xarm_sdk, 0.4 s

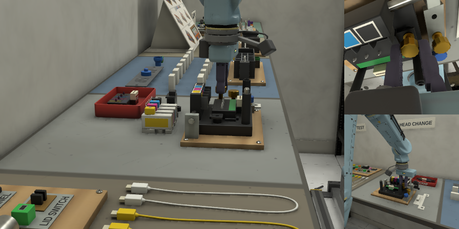R 445 -21 923, 0 0 -100, -13 -99 0, 20. Base. Camera 406 961 1141, 13 -95 -27, -99 -14 -1
arm.set_servo_cartesian([445.3, -21.4, 922.9, -179.8, -0.1, -7.7])
arm.set_gripper_position(238)
base.move(0.0, 0.0, 0.0)

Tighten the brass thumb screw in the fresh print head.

arm.set_servo_cartesian([443.6, -18.6, 922.9, -179.8, -0.1, 1.8])
arm.set_gripper_position(415)
base.move(0.0, -0.1, 0.0)
